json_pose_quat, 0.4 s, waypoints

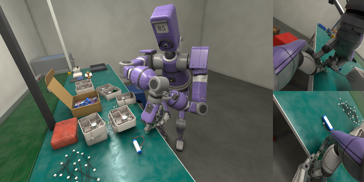R 604 23 19, -34 1 -94, 87 -37 -32, 20, tips 17 22 106, 17 71 108, 6 44 74, -10 40 67. L 585 19 29, 83 -42 -37, -45 -89 1, 8, tips 16 -42 124, 15 -75 126, 5 -54 123, -10 -40 66. Camera 1087 201 479, -79 -42 -45, -42 90 -9
{"right": {"position": [0.604, 0.023, 0.019], "rotation": [0.103, -0.815, -0.552, 0.140], "gripper": 0.020, "thumb": [0.017, 0.022, 0.106], "index": [0.017, 0.071, 0.108], "middle": [0.006, 0.044, 0.074], "ring": [-0.010, 0.040, 0.067]}, "left": {"position": [0.585, 0.019, 0.029], "rotation": [0.135, 0.805, -0.189, 0.545], "gripper": 0.008, "thumb": [0.016, -0.042, 0.124], "index": [0.015, -0.075, 0.126], "middle": [0.005, -0.054, 0.123], "ring": [-0.010, -0.040, 0.066]}}

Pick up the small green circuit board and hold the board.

{"right": {"position": [0.610, 0.025, 0.032], "rotation": [0.102, -0.813, -0.556, 0.141], "index": [0.016, 0.071, 0.108], "middle": [0.006, 0.044, 0.076], "ring": [-0.010, 0.040, 0.066]}, "left": {"position": [0.585, 0.020, 0.028], "rotation": [0.135, 0.806, -0.189, 0.545], "gripper": 0.000, "thumb": [0.016, -0.049, 0.121], "index": [0.015, -0.071, 0.126], "middle": [0.005, -0.053, 0.123]}}
